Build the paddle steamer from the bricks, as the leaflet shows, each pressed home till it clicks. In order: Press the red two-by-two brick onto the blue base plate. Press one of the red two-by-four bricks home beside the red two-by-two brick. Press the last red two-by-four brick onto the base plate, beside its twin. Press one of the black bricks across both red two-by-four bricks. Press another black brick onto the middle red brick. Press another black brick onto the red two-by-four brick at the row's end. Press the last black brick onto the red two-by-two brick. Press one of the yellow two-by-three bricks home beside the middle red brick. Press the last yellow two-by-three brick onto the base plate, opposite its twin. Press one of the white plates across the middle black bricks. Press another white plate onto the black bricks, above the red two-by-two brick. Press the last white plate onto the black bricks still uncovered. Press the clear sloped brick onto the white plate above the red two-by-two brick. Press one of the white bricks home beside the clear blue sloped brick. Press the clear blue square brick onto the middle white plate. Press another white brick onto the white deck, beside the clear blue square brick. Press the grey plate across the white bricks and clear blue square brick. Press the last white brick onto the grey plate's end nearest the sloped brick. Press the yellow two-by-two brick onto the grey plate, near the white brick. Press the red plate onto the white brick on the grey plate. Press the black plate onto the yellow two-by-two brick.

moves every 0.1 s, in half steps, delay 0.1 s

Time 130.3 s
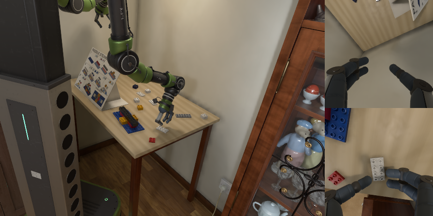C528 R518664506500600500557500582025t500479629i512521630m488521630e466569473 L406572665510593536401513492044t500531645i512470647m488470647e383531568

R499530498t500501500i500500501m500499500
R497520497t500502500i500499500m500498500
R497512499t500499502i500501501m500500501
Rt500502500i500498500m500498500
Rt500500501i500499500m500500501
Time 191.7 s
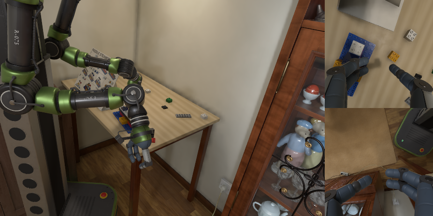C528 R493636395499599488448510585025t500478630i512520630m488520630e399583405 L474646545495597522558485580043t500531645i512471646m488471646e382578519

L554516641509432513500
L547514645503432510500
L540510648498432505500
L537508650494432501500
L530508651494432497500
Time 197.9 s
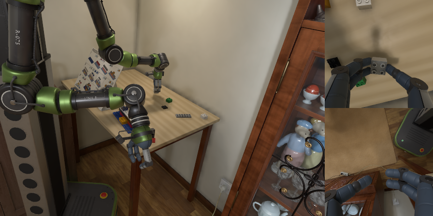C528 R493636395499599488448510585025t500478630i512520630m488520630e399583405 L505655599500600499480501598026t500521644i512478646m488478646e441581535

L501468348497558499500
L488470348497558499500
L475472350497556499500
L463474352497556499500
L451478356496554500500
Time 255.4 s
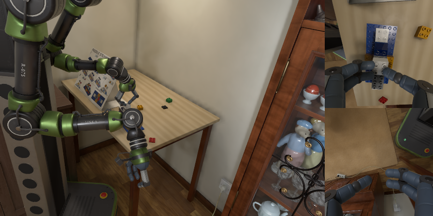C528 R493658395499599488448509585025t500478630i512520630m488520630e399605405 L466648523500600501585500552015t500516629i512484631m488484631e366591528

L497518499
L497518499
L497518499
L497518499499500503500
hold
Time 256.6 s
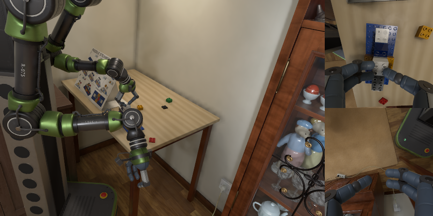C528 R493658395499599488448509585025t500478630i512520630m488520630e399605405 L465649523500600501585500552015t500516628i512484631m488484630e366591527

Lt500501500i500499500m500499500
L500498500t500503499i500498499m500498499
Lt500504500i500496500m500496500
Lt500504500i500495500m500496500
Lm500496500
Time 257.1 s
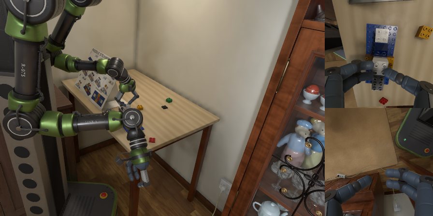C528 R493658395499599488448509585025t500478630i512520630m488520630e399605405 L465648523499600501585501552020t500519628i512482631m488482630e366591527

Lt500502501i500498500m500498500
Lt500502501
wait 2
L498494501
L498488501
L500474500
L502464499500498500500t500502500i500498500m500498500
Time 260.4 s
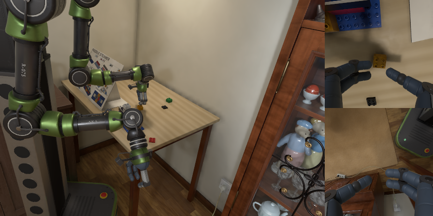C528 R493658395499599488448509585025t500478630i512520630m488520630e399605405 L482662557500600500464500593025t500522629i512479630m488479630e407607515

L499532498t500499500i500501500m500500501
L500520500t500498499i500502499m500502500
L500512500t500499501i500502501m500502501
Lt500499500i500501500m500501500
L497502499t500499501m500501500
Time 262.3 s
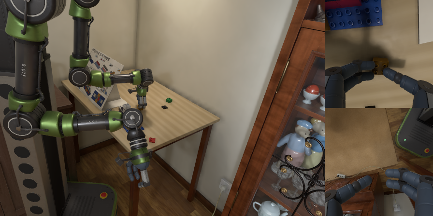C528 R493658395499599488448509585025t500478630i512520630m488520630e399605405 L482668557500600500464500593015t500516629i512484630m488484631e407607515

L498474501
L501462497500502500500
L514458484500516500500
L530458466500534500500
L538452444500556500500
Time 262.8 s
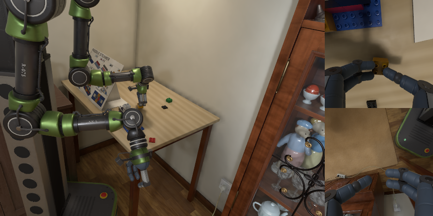C528 R493658395499599488448509585025t500478630i512520630m488520630e399605405 L483663557500600500466500594015t500516629i512484630m488484631e407607515

L538444421500572500500
L525434403500580500500
L510430391500584500500
L491432385499584498500
L475436384497584499500
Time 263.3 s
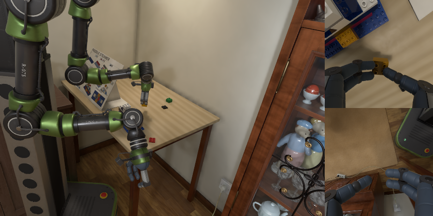C528 R493658395499599488448509585025t500478630i512520630m488520630e399605405 L489651541499600501512499599015t500516629i512484630m488484631e402606517

L456448387497584499500
L443462397498584501500
L431484412498582501500
L427502430498576501500
L434516451497560499500
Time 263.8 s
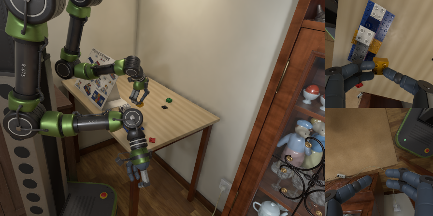C528 R493658395499599488448509585025t500478630i512520630m488520630e399605405 L482642519500600501565499576015t500516629i512484630m488484631e388602526

L446520470497544499500
L467516484497526499500
L483508493
L494502497
hold
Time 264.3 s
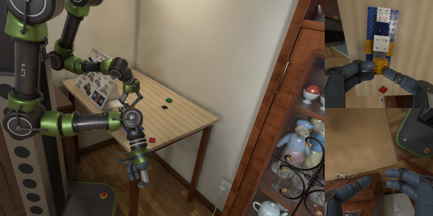C528 R493658395499599488448510585025t500478630i512520630m488520630e399605405 L472644513500600501585500553015t500516629i512484630m488484631e377596535

hold
hold
L499506498
L499514498500498500500
L499516498
L499514498
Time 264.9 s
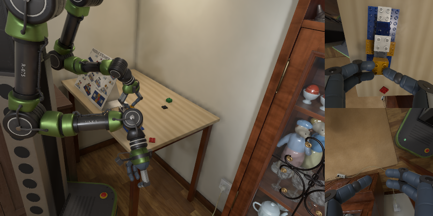C528 R493658395499599488448509585025t500478630i512520630m488520630e399605405 L472645512500600500585500553015t500516629i512484630m488484631e377596536

L499510498
L500508500
hold
hold
hold
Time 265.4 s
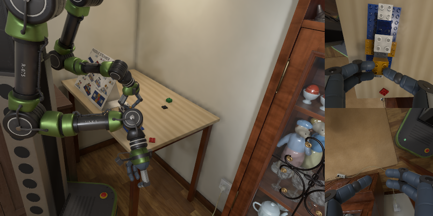C528 R493658395499599488448509585025t500478630i512520630m488520630e399605405 L472647512500600500585500553015t500516629i512484630m488484631e377596536

L498500501
L498498501
hold
hold
L500498500
L500500500
L500502500
L500504500
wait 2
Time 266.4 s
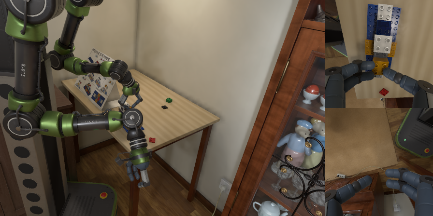C528 R493658395499599488448509585025t500478630i512520630m488520630e399605405 L472648512500600500585500553015t500516629i512484630m488484631e377596536

L498506501
L498508501
L498512501
L498516501
L498518501500500500500
L496518502
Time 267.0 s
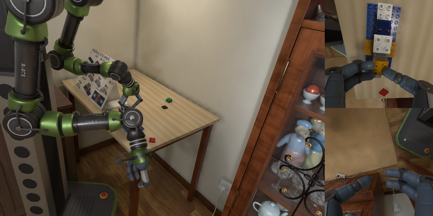C528 R493658395499599488448509585025t500478630i512520630m488520630e399605405 L472648512500600500585500553015t500516629i512484630m488484631e377596536

L496518500
L498518501
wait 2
L498512501
L498506501
L498502501
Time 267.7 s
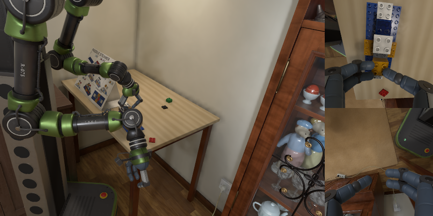C528 R493658395499599488448509585025t500478630i512520630m488520630e399605405 L472649512501600500585499553015t500516628i512484630m488484630e377596536

L498496501t500496499i500504499m500504499
Lt500499499i500501499m500502499
Lt500501500i500499500m500499500
Lt500502500i500497500m500497500
Lt500504500i500496500m500496500
Lt500504500m500496500
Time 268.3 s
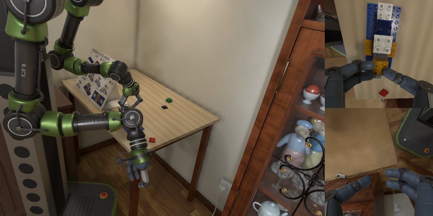C528 R493658395499599488448509585025t500478630i512520630m488520630e399605405 L472648513500600500585500553016t500516628i512483630m488483631e377596536

Lt500504500
Lt500503501i500498501
hold
hold
L499494498
L499488498
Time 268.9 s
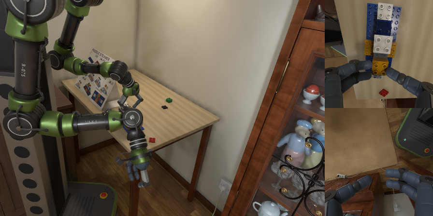C528 R493658395499599488448509585025t500478630i512520630m488520630e399605405 L472648513500600500585500553026t500522629i512479631m488479631e377596536

L500474500
L503464496500502500500t500502500i500498500m500498500
L522466477500516500500
L544480454500530500500
L573506428500542500500
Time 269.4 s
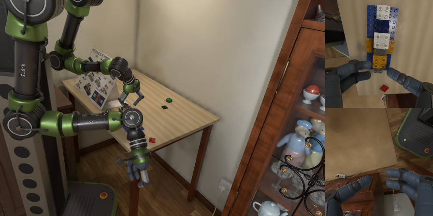C528 R493658395499599488448510585025t500478630i512520630m488520630e399605405 L473643511500600500587500550029t500523629i512478631m488478631e378597536

L592530408500546500500
L602552398500546500500
L603562396500544500500
L597566401500542500500
L587564409497542499500
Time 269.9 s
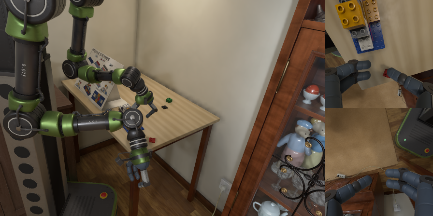C528 R493658395499599488448509585025t500478630i512520630m488520630e399605405 L492651493500600501598500521029t500524629i512477631m488478631e397604530

L570554427497536499500
L552542448497530499500
L530524471499520498500
L513512486
hold
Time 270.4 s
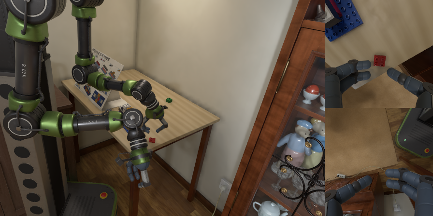C528 R493658395499599488448509585025t500478630i512520630m488520630e399605405 L504660480500600500600500499029t500524629i512477631m488478631e411607523

hold
hold
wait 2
L496514500t500499500i500501500m500501500
L495530498t500497499i500503499m500502499
L494542497t500497500i500504500m500504500
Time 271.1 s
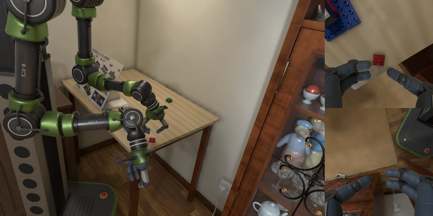C528 R493658395499599488448509585025t500478630i512520630m488520630e399605405 L505661480500600500600500498029t500524629i512477631m488478631e412607523

L496544497t500499499i500501499m500501499
L497538499t500497499i500503499m500503499
L497532499t500499500i500501500m500501500
L498522501t500498500i500502500m500502500
Lt500499501m500501501
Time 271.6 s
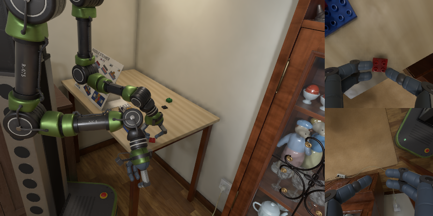C528 R493658395499599488448509585025t500478630i512520630m488520630e399605405 L504669479500600500600500498022t500520628i512481630m488481630e412607523

L500506500t500499500m500501500
Lt500501500i500500501m500500501
Lt500500501
Lt500496500i500504500m500504500
Li500505500m500505500
Lt500495500i500505500m500505500
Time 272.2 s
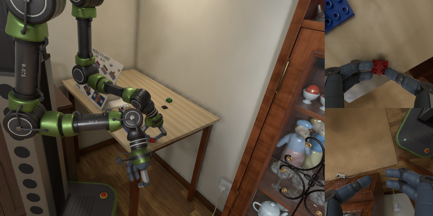C528 R493658395499599488448509585025t500478630i512520630m488520630e399605405 L504671479500600500600500498020t500519629i512482631m488482631e412607522

Lt500499499i500501499m500501499
Lt500497499i500502499m500502499
Lt500495497i500503497m500504497
Li500504498
Lm500505498
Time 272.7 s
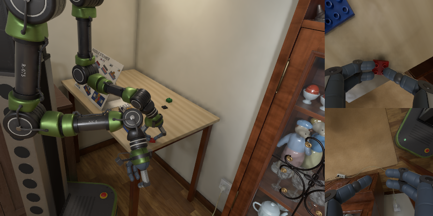C528 R493658395499599488448509585025t500478630i512520630m488520630e399605405 L504671479500600500600500498015t500516629i512485631m488485631e412607522

Lt500494497
hold
hold
L498494501
L498488501
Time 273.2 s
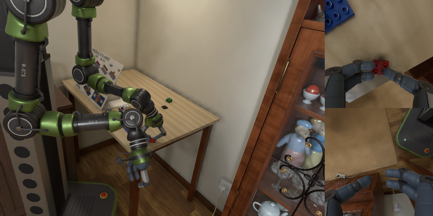C528 R493658395499599488448509585025t500478630i512520630m488520630e399605405 L504671479500600500600500498015t500516629i512485631m488485631e412607522

L498474501
L495460503
L487446514500492500500
L472436528500482500500
L454426549500474500500
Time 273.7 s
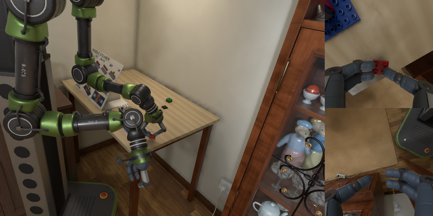C528 R493658395499599488448509585025t500478630i512520630m488520630e399605405 L503664480500600500600500500015t500516629i512485631m488485631e411607523

L438420567500470500500
L427420580500468500500
L421422587500468500500
L417430591501470502500
L414438593501470502500
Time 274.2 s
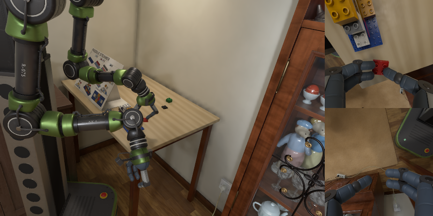C528 R493658395499599488448509585025t500478630i512520630m488520630e399605405 L491649495501600500598499521015t500516629i512485631m488485631e398605529

L411448597501470502500
L409460598502468499500
L411478597503468501500
L418496589503468501500
L435512570501472502500
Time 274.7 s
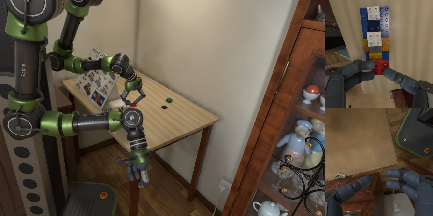C528 R493658395499599488448509585025t500478630i512520630m488520630e399605405 L473640514500600500591500542015t500516629i512485631m488485631e377597533

L454520549500478500500
L474518527500486500500
hold
hold
hold
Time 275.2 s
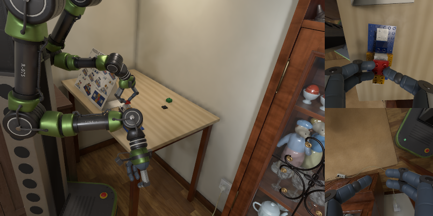C528 R493658395499599488448509585025t500478630i512520630m488520630e399605405 L465643522500600500585500553015t500516629i512485631m488485631e365590528

hold
L498506501502498499500
L499514503501496497500
L499516503
L499514503
L498510501
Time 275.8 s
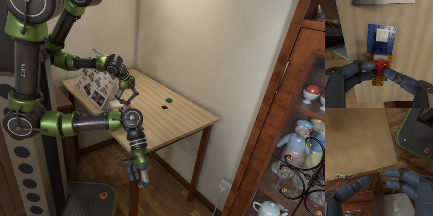C528 R493658395499599488448509585025t500478630i512520630m488520630e399605405 L465645523501600500584499554015t500516629i512485631m488485631e365590528

L500508500
L500506500
hold
hold
hold
L500506500
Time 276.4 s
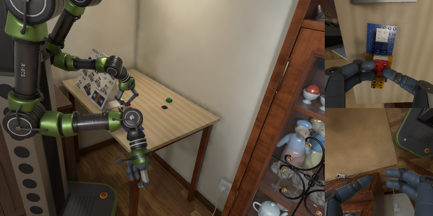C528 R493658395499599488448509585025t500478630i512520630m488520630e399605405 L465646523501600500584499554015t500516629i512485630m488485631e365590528

L500508500
L497512499
L497516499
L498520501
L498520501
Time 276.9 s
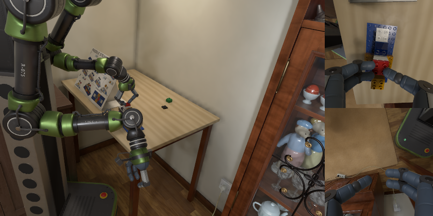C528 R493658395499599488448509585025t500478630i512520630m488520630e399605405 L465647523502600500584498554015t500516629i512485630m488485631e365590528

L497520499
hold
hold
hold
L498514501
L498508501
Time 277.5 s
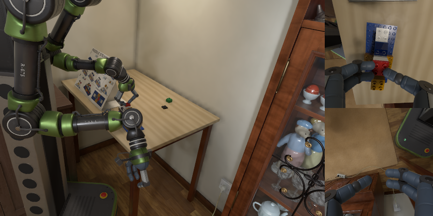C528 R493658395499599488448510585025t500478630i512520630m488520630e399605405 L465647523502600501584498554015t500516628i512484630m488484630e365590529

L498502501
L500496500t500496499i500503499m500504499
Lt500499499i500501499m500501499
Lt500501500i500499500m500499500
Lt500502500i500498500m500498500
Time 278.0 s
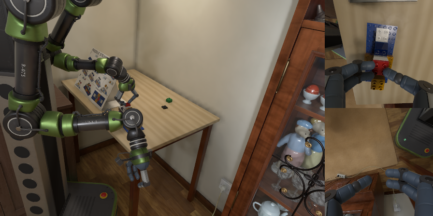C528 R493658395499599488448509585025t500478630i512520630m488520630e399605405 L465647523501600500584499554015t500517628i512484630m488484630e365590528

Lt500504500i500496500m500496500
Li500496500m500495500
Lt500503501
Lt500502501i500498501
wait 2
L500494500t500501500i500499500
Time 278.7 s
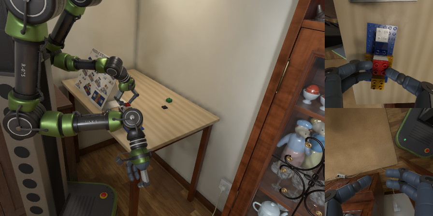C528 R493658395499599488448509585025t500478630i512520630m488520630e399605405 L465647523501600500584499554025t500521629i512480631m488479631e365590528

L500488500
L500474500
L501464502500498500500t500502500i500498500m500498500
L510464511500482500500
L526472523500462500500m500499500
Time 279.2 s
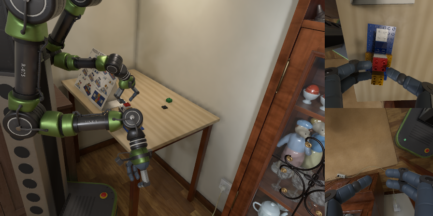C528 R493658395499599488448509585025t500478630i512520630m488520630e399605405 L465643523501600500584499555027t500523629i512478631m488478631e365590528

L552484543500440500500
L576494562501424502500
L596504578501418502500
L609514590501416502500
L611522595500420500500
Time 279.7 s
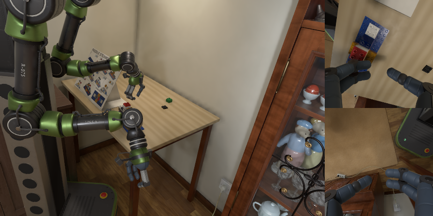C528 R493658395499599488448510585025t500478630i512520630m488520630e399605405 L478641533501600500552499585029t500524629i512477631m488477631e381599520

L612528597500424500500
L612534597500426500500
L610540596501426502500
L609546594503426501500
L605550592502424499500
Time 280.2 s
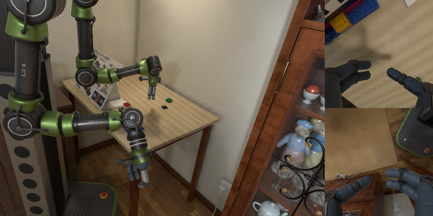C528 R493658395499599488448509585025t500478630i512520630m488520630e399605405 L501648553500600499500501600029t500524629i512477631m488478631e415607518

L599554584502424499500
L585554575502426499500
L564546557502438499500
L543536538500454500500
L522520520500472500500
